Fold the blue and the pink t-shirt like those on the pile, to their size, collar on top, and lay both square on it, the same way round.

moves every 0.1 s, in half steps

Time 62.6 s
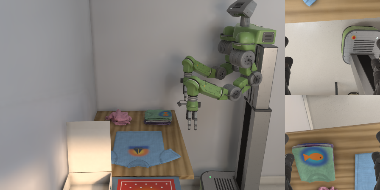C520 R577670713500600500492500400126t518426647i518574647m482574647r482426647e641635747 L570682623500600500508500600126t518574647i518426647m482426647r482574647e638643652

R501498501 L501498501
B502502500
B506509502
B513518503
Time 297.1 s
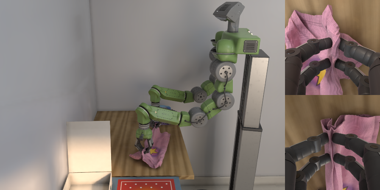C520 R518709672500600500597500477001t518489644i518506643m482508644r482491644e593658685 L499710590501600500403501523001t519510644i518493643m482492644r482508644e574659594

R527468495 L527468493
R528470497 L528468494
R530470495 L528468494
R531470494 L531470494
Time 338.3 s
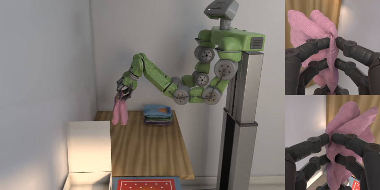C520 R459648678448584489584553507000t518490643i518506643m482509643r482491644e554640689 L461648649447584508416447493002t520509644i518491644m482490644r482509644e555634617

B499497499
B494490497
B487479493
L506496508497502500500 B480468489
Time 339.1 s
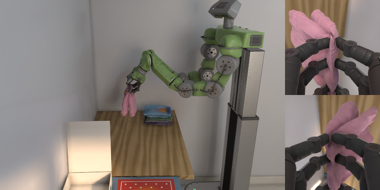C520 R476648716447584492585553502000t518490643i518506643m482509643r482491644e570640717 L476648688447584511415447499002t520509644i518491644m482490644r482509644e567634646

L501500496 B466444481
B468447482
Rt501521489i500473483r500530482 B471452483
R500498492 B475459485
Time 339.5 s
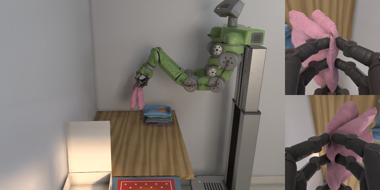C520 R491648746447584495585553497000t518491644i518506643m482509643r482491644e585640743 L490648718448584513415447504002t520509644i518491644m482490644r482509644e579634672

Ri500472483 B481468489
Rm500470482 B487478492
B494489496
hold
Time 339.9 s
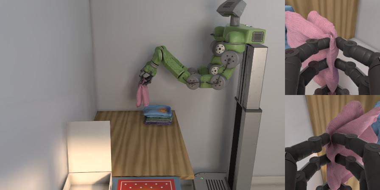C520 R497648757446584495584553495000t518491644i518506643m482509643r482491644e593640754 L496648729448584514415447506002t520509644i518491644m482490644r482509644e584634683

Ri500472482r500531481
hold
hold
hold
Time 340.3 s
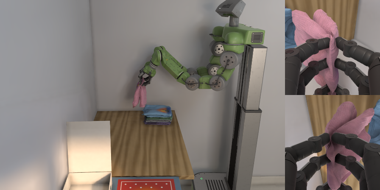C520 R496648755447584496585553496000t518491644i518506643m482509644r482491644e593640754 L495648727448584515415447505002t520509644i518491644m482490644r482509644e584634683

hold
hold
hold
hold
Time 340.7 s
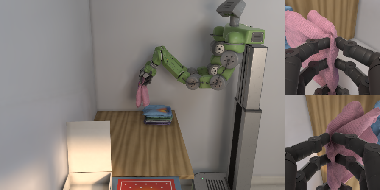C520 R497648756447584496584553496000t518491644i518506643m482509644r482491644e593640754 L495648728448584514415447505002t520509644i518491644m482490644r482509644e584634684

hold
hold
hold
hold
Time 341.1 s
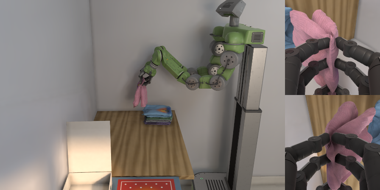C520 R496648756447584496585553496000t518491644i518506643m482509644r482491644e593640754 L495648728448584515415447505002t520509644i518491644m482490644r482509644e584634683

hold
hold
hold
hold
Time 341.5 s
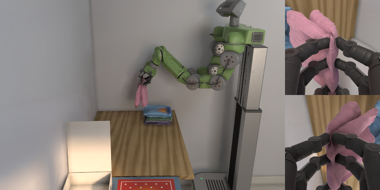C520 R496648756447584496585553496000t518491644i518506643m482509644r482491644e593640754 L495648728448584515415447505002t520509644i518491644m482490644r482509644e584634683

hold
hold
hold
hold
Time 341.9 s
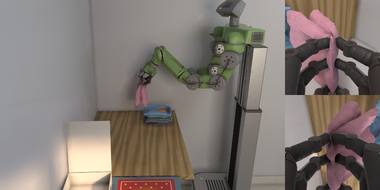C520 R497648756447584496584553496000t518491644i518506643m482509644r482491644e593640754 L495648728448584515415447505002t520509644i518491644m482490644r482509644e584634683

hold
hold
hold
hold
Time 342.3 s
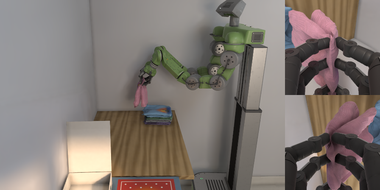C520 R496648756447584496585553496000t518491644i518506643m482509644r482491644e593640754 L495648728448584515415447505002t520509644i518491644m482490644r482509644e584634683

hold
R501504499 L501504499
R499510499 L499510499
R499516499 L497516497
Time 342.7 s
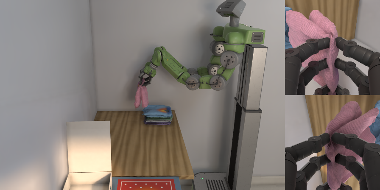C520 R496650756447584496585553496000t518491644i518506643m482509644r482491644e593641754 L495650728448584515415447505002t520509644i518491644m482490644r482509644e584635683

R497518500 L496518496
R499520499 L497520497
R499522499 L497522497
R500526497 L500524497
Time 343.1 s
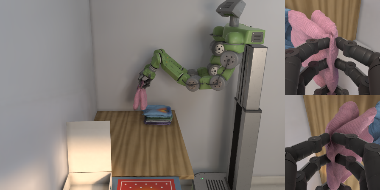C520 R495655756447584496585553496000t518491644i518506643m482509644r482491644e594643754 L493655728448584514415447505002t520509644i518491644m482490644r482509644e585636683

R501526499500502500500 L501526496501500501500
R501528499 L503526497
R504530499 L504530499
R510532498 L510532498
